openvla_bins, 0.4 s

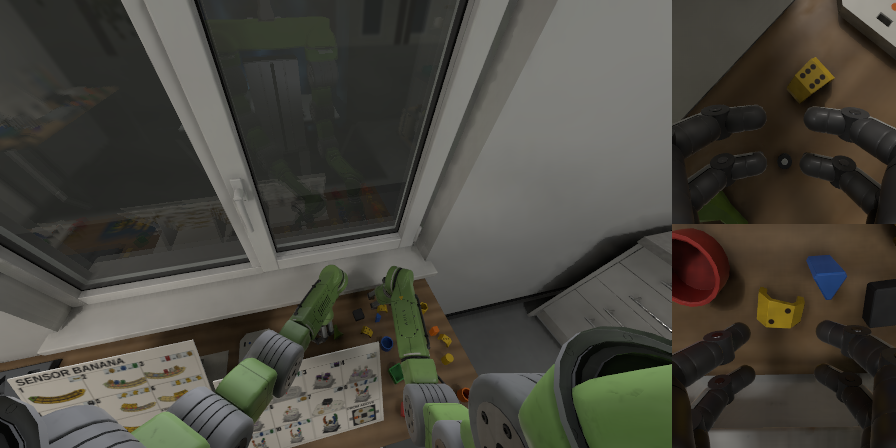R 183 303 889, -4 53 85, -98 16 -14, 46, tips 18 -31 147, 18 31 147, -18 32 147, -18 -31 147. L -88 401 815, -32 88 35, -79 -45 42, 23, tips 19 20 131, 18 -19 131, -18 -20 131, -18 20 131. Base. Camera 916, 0 -69 -73

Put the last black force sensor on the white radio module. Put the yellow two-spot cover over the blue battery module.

128 142 147 128 128 129 94 128 128 128 128 128 128 128 128 128 128 128 128 129 140 146 126 128 128 47 128 128 128 128 128 128 128 128 128 128 128 128 128 128 128
